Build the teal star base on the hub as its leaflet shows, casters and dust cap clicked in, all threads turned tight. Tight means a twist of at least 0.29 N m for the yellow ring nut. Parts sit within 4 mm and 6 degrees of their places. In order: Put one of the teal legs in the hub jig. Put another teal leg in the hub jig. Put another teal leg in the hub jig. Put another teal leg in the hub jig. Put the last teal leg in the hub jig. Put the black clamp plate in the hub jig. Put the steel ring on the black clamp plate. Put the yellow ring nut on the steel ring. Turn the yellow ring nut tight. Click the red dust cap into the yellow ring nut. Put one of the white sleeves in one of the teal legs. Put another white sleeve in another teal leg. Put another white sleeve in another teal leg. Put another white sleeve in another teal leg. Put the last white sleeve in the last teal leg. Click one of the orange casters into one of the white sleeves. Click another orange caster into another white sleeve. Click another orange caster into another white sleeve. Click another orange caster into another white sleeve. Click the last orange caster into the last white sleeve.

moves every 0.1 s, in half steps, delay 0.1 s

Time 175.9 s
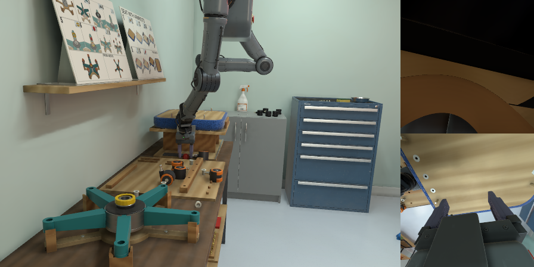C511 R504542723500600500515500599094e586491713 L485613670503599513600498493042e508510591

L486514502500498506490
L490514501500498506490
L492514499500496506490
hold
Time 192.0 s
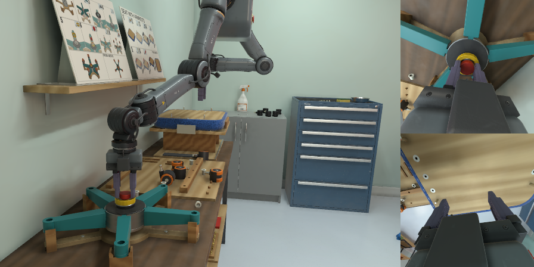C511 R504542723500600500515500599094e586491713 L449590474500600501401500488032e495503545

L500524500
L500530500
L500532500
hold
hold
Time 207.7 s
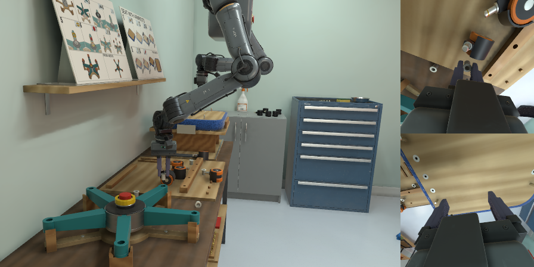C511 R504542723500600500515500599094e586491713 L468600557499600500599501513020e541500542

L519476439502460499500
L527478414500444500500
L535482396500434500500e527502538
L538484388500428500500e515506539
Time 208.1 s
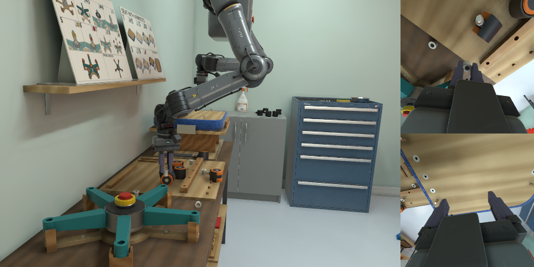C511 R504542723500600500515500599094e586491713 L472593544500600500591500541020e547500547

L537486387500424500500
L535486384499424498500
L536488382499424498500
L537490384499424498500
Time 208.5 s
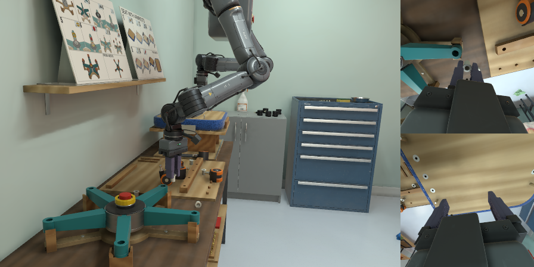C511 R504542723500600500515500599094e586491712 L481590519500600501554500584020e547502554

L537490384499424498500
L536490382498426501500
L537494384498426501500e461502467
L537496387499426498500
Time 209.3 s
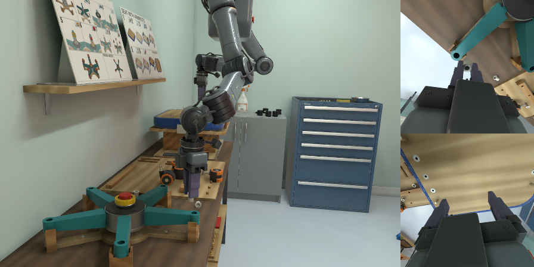C511 R504542723500600500515500599094e586491713 L497588471500600501449499586020e532501539

L505506485497490500500
hold
L499500498
hold
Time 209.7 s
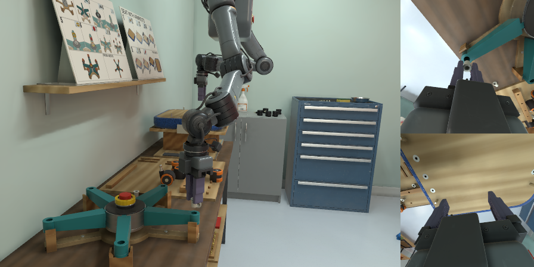C511 R504542723500600500515500599094e586491713 L499589466500600499440500580020e531500536

hold
hold
L500510500
L502518499
L502520499
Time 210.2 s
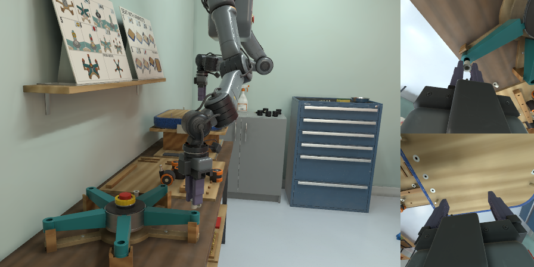C511 R504542723500600500515500599094e586491713 L499591466500600500440500580020e531500536

L500518497
L499514498
L500510500
L501508502
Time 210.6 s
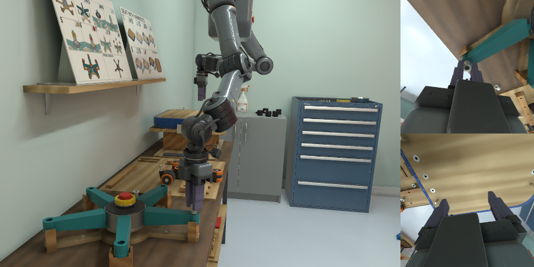C511 R504542723500600500515500599094e586491713 L499594466500600499440500580020e530499534

hold
L500500500
hold
L500500500501500502500
L498510501
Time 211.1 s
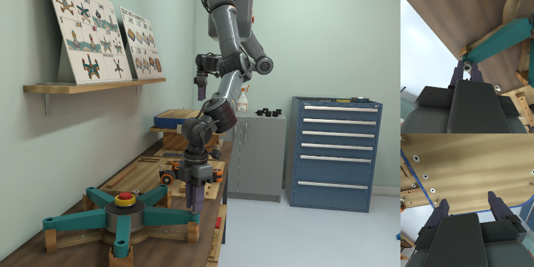C511 R504542723500600500515500599094e586491713 L499595466500600499440500580020e530499534

L500518500500500500512
L500512500
hold
hold
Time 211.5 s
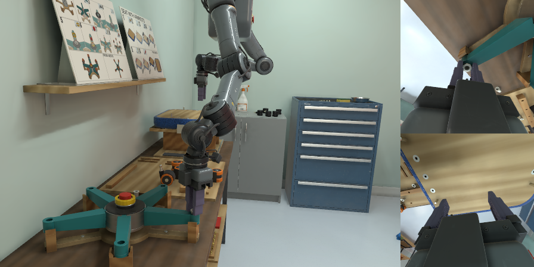C511 R504542723500600500515500599094e586491713 L499597466499600500440500580029e529499533

hold
L500502500
hold
hold
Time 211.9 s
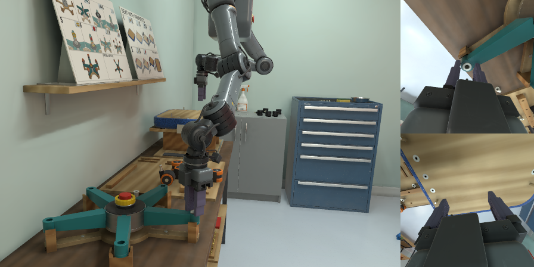C511 R504542723500600500515500599094e586491713 L499597466499600500440500580032e529499533

hold
L500484503500502500505
L498470507500504500500
L495472522500514500500
L490482543498530501500
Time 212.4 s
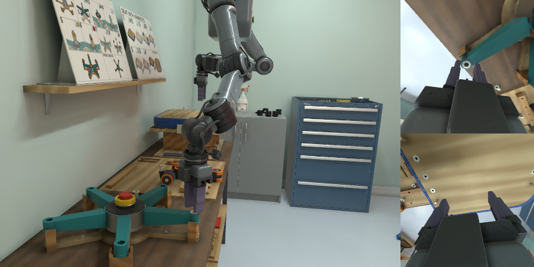C511 R504542723500600500515500599094e586491713 L499594467499600500442500581032e531499535

L483492572498552504500
L480498599498568504500
L480502615500578506500
L482504621501584507500e561496553
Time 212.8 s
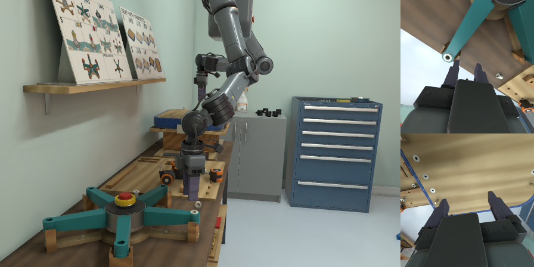C511 R504542723500600500515500599094e586491713 L495591482497600498475501597037e539502545

L488506621501586507500e560490546
L489508623501586507500e559482531
L493508621504586507500e554478520
L498508620504586507500e546478511
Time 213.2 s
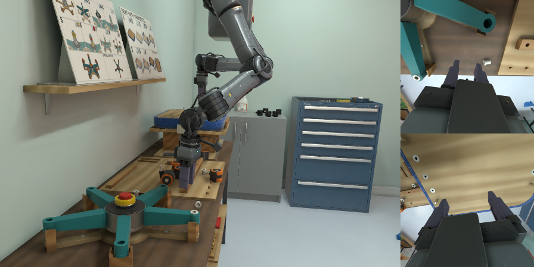C511 R504542723500600500515500599094e586491713 L491592509492600502539501592037e552500555

L503510621505586506500e538478504
L506510621507586505500e530480495
L509510618507586505500e522482489
L512510619508586503500e513486484
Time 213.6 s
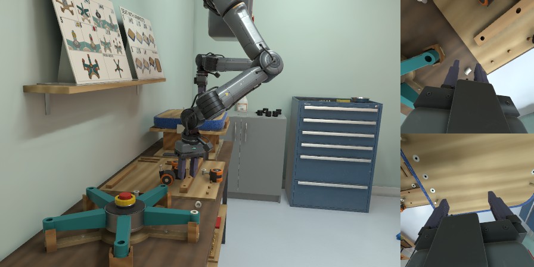C511 R504542723500600500515500599094e586491713 L491594536492599511587502548037e561495556

L518512619507584502500
L521512617507584502500
L525512615507586499500
L529512614509586498500e473510478
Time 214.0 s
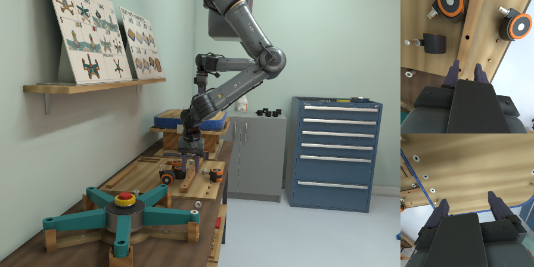C511 R504542723500600500515500599094e586491713 L494597562500598519599503485037e563492551

L534514613507586496500e466518485
L537516611507584496500e456522488
L536516598505576496500e451524492
L535514584505564496500e453524498
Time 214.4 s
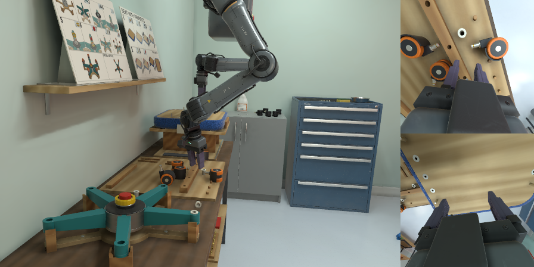C511 R504542723500600500515500599094e586491713 L501600588515597519569503427037e555496547

L528514558503546497500e464518504
L517512533502526499500e478512505
L510506515502510499500
hold
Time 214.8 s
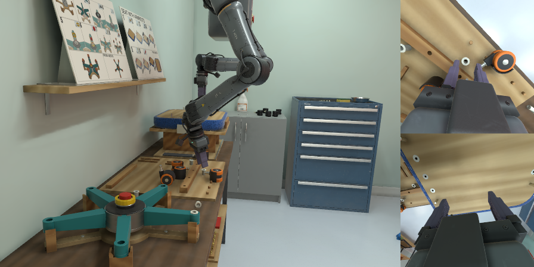C511 R504542723500600500515500599094e586491713 L507603601523596513538504408037e547500547

L500500500500500500500
hold
L500502500
L503512503497500500500
L505522506494500500500
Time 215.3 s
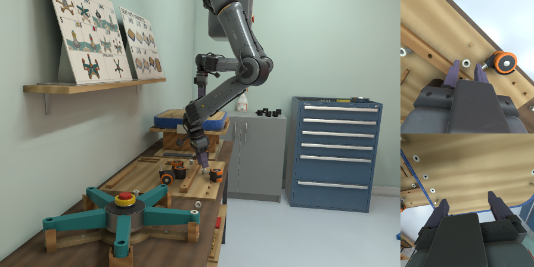C511 R504542723500600500515500599094e586491713 L507604602524596513537504407037e547500547

L505528506494500500500
L507526505
L504516502497500500500
hold
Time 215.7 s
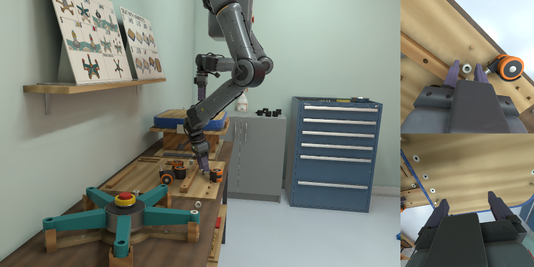C511 R504542723500600500515500599094e586491713 L508609603524597510537500407037e543501548

hold
L500500500500500500463
L500500500
hold
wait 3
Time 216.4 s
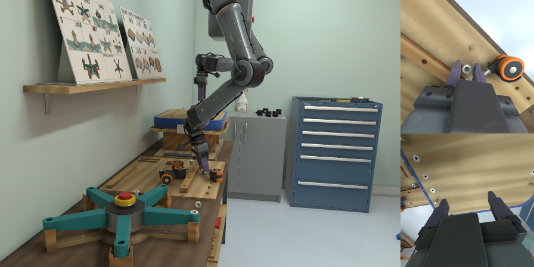C511 R504542723500600500515500599094e586491713 L508610603524597509537500407023e543502548

hold
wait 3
L500484500
L497468497500496500500
L493460482500484500500
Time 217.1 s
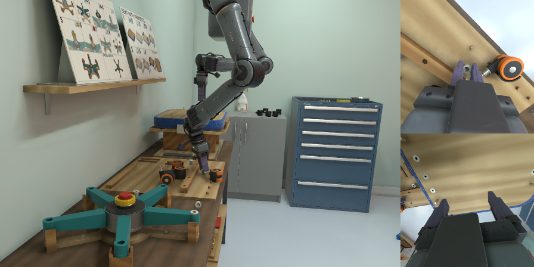C511 R504542723500600500515500599094e586491713 L508608603524597509537500407021e543501547

L484456466500470500500
L472454442500452500500e561476519
L461452420500436500500e564478538
L456454406500426500500e550488546
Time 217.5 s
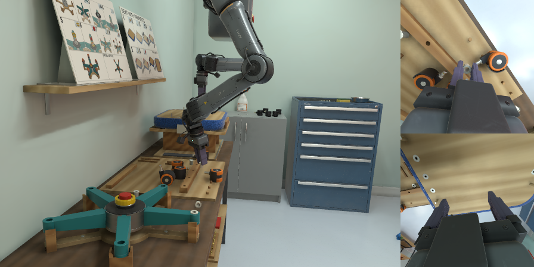C511 R504542723500600500515500599094e586491713 L505598595521597515557500418021e553497549

L453460398500420500500e528498545
L451466397500418500500e509506535
L450470398500416500500e494510521
L450476398499416498500e485508497
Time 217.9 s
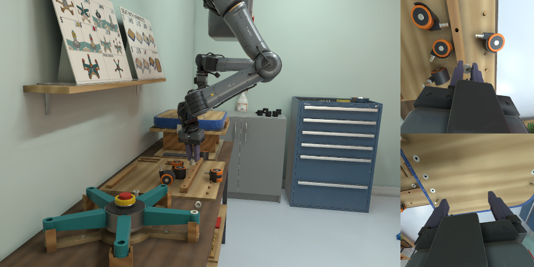C511 R504542723500600500515500599094e586491713 L495589573509597524593500464021e560496558

L450482395499418498500e484498466
L449488394500418500500e485492449
L449492394500418500500e483500467
L449498394500416500500
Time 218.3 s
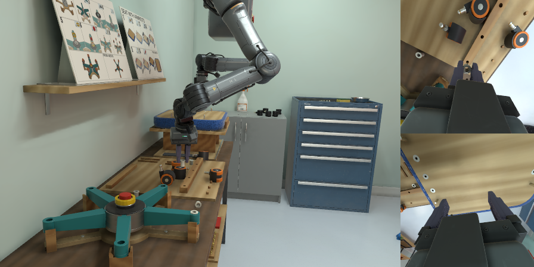C511 R504542723500600500515500599094e586491712 L485585550494597525596500527021e557496552

L450504398500418500500
L456510406498426501500
L464514421498440501500
L474516446500458500500
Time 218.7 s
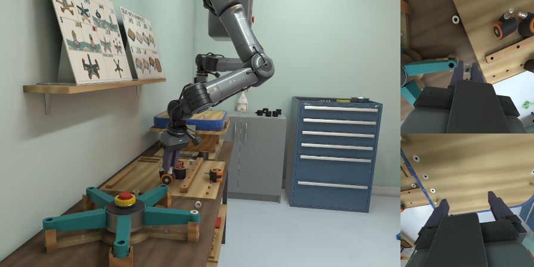C511 R504542723500600500515500599094e586491713 L474586527480597517563499577021e551499551

L484514469499476498500
L491508487497488500500
hold
hold
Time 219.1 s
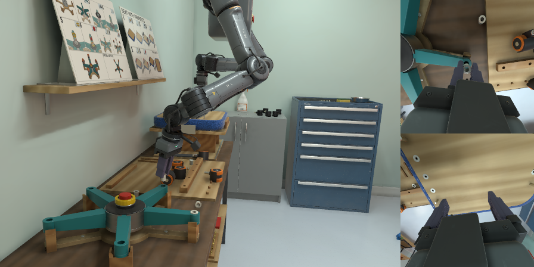C511 R504542723500600500515500599094e586491713 L470588519477597512544500590021e547501551

L501500502
L501502502
L501510502
L501520502e491506505
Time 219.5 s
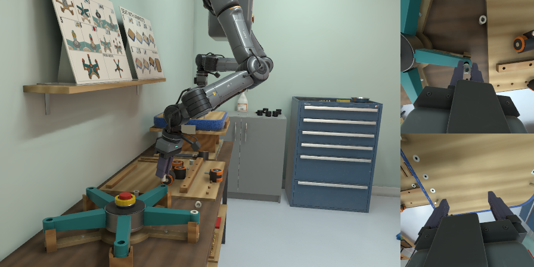C511 R504542723500600500515500599094e586491713 L470589519477597511544500590021e547501551

L500520500
L500518500
L500514500
L500512500
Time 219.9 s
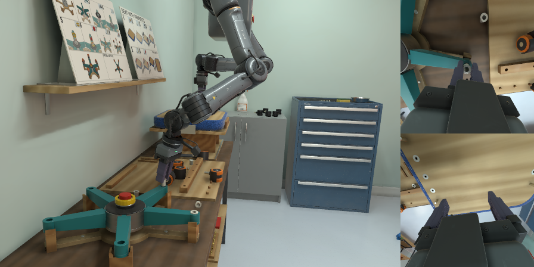C511 R504542723500600500515500599094e586491713 L470593519477597511544500590021e546502552

hold
hold
hold
L500508500
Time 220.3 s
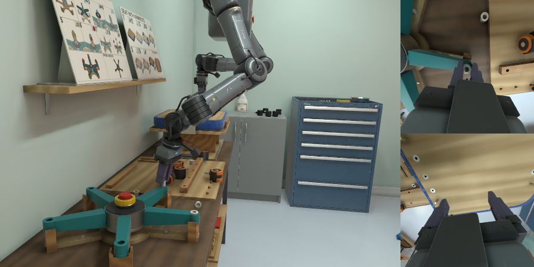C511 R504542723500600500515500599094e586491713 L470594519477597511544500590021e545502552

L500516500502500499512
L500512500
hold
hold
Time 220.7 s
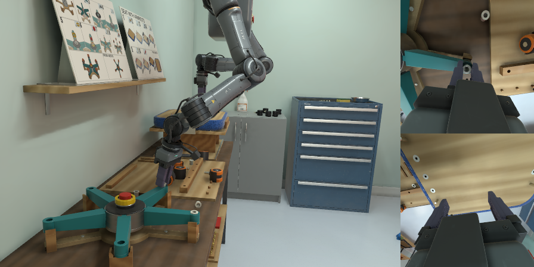C511 R504542723500600500515500599094e586491713 L470597519477597512544499590029e544502551

hold
hold
L504484499500500500505
L503472500500502500500
L489480512500504500500
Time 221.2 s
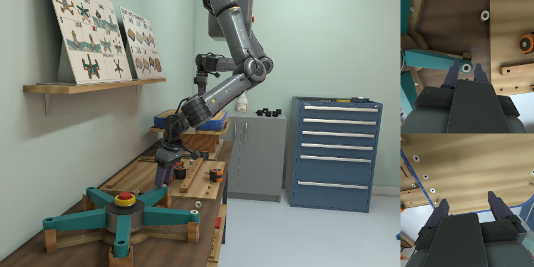C511 R504542723500600500515500599094e586491713 L471595519477597512544499590038e545502551

L467496529500508500500
L438518551500514500500
L418536565500520500500
L412546570498520501500e434522509
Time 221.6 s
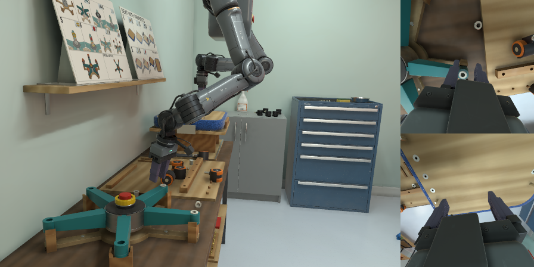C511 R504542723500600500515500599094e586491713 L464594525478597513550499586038e541503551

L420550566498518501500e431520512
L444542548500512500500
L467528526500506500500
L487514509500504500500
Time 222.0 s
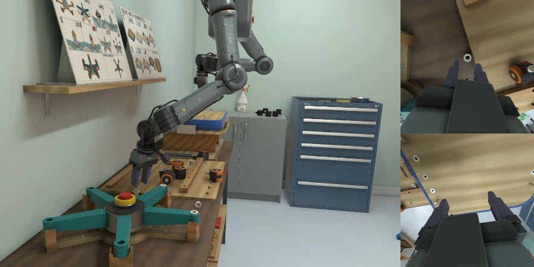C511 R504542723500600500515500599094e586491713 L446604538480597516561500579038e527507552

hold
L500500500
hold
L501502502
L500512503
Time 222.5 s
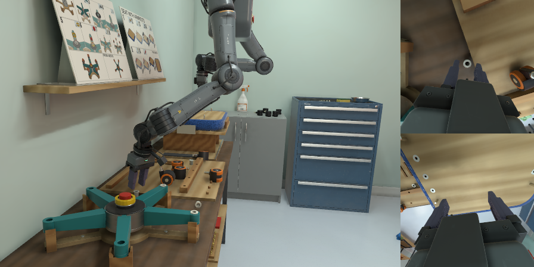C511 R504542723500600500515500599094e586491713 L444606539480597516563500578038e525507552

L497524505
L494528505
L495526504
L497514503
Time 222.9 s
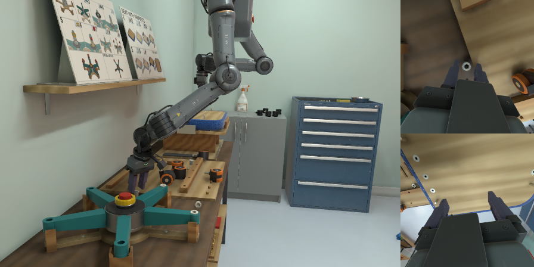C511 R504542723500600500515500599094e586491713 L444611540480597516562500578038e523508552

hold
L500500500
L500500500500498500462
hold
hold
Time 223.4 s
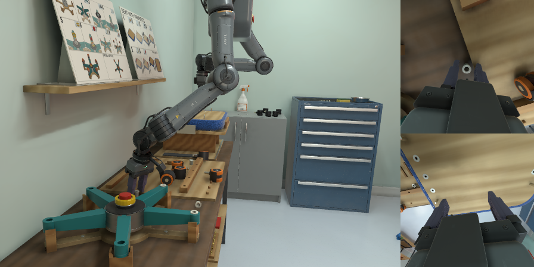C511 R504542723500600500515500599094e586491713 L443613541480597516562500578038e521508552

hold
hold
hold
hold
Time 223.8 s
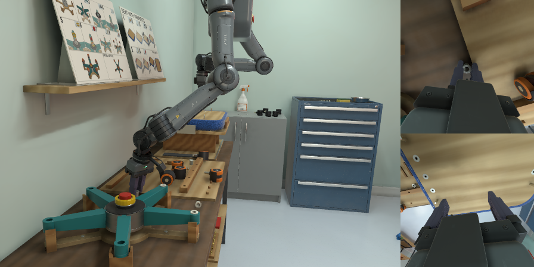C511 R504542723500600500515500599094e586491713 L443612541480597516562500579020e521508552

hold
L500484500
L497466497
L488456486500494500500
L474450475500484500500
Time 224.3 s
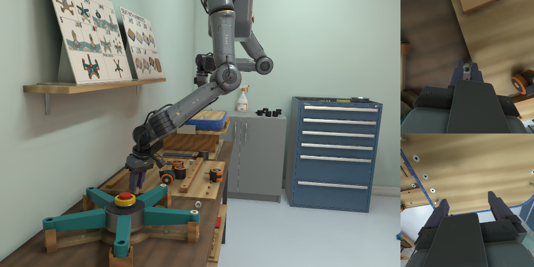C511 R504542723500600500515500599094e586491713 L443608540480597516561500579020e523508552

L450444454500470500500
L430444431500458500500
L418448417500450500500e436502499
L417454416500448500500
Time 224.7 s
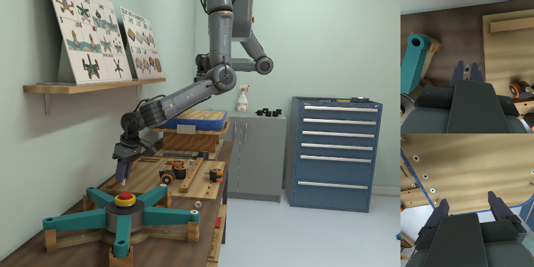C511 R504542723500600500515500599094e586491713 L431596528476597510539500592020e519508552

L421462423500452500500
L429470429497456500500
L449486449497468500500
L470500471500482500500
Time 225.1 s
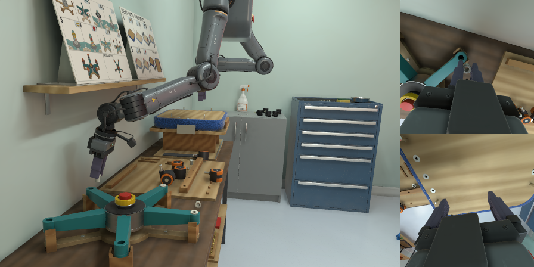C511 R504542723500600500515500599094e586491713 L415588511474597501504500600020e503506549

L488504489500492500500
hold
L500500500
hold
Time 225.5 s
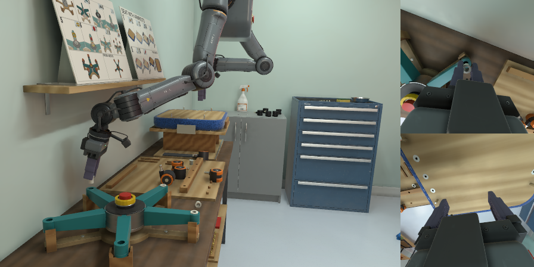C511 R504542723500600500515500599094e586491713 L412588509474597500499500600020e499505548

L500502500
L500510500
L500518500
L500520500
L500518500
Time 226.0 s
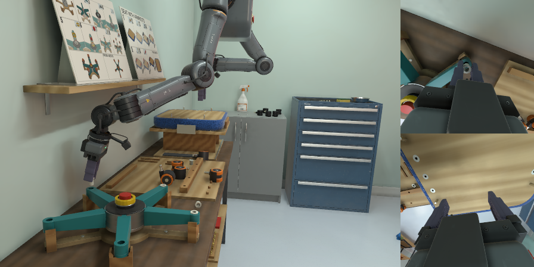C511 R504542723500600500515500599094e586491713 L412591508474597500499500600020e498505547

L500514500
L500512500
hold
hold
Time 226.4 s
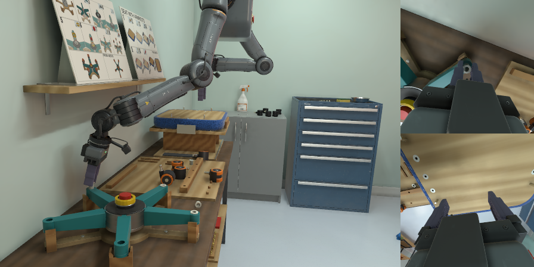C511 R504542723500600500515500599094e586491713 L412594508474597500499500600020e497504546

hold
L500508500
L500516500500500500512
hold
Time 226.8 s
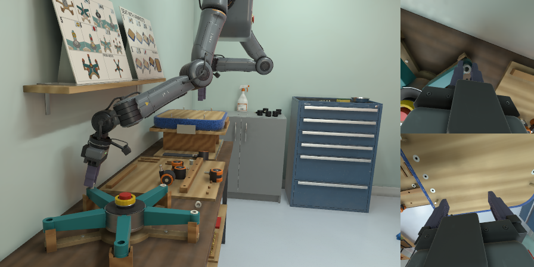C511 R504542723500600500515500599094e586491713 L412595508474597500499500600020e497504546

L500502500
hold
hold
hold
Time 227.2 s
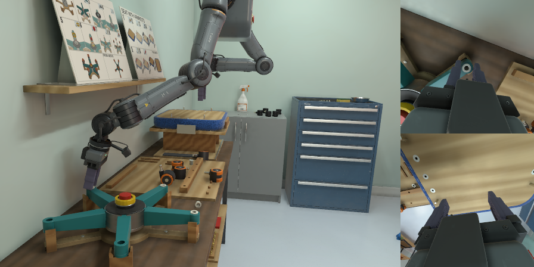C511 R504542723500600500515500599094e586491713 L412596508474597500499500600032e496504546

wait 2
L506486500500500500505
L511472504500504500500
L524470519500514500500
L537476537500524500500
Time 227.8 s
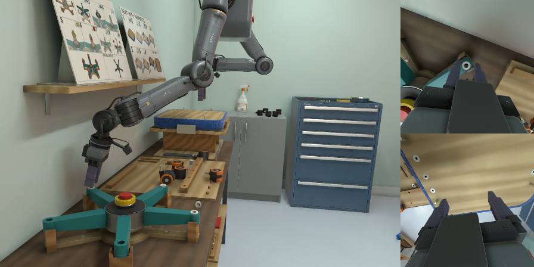C511 R504542723500600500515500599094e586491713 L413593509474597500500500600033e499505547

L558480561500538500500
L572482581503552500500
L580486590502562499500
L579490595500566500500e566506525
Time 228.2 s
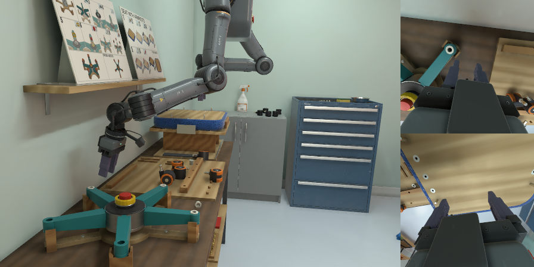C511 R504542723500600500515500599094e586491713 L425588522475597507528500596037e512508552

L579494601500568500500e562502523
L578496604502568499500e556498516
L576498604502568499500e552496508
L574502605503568500500e548494507
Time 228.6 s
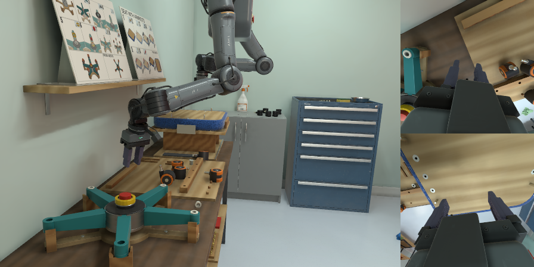C511 R504542723500600500515500599094e586491713 L442586543482597518571500570037e526508556

L573504606503570500500e541492505
L570506606502572499500e534492503
L568508605502570499500e527492501
L567510606502570499500e523494499
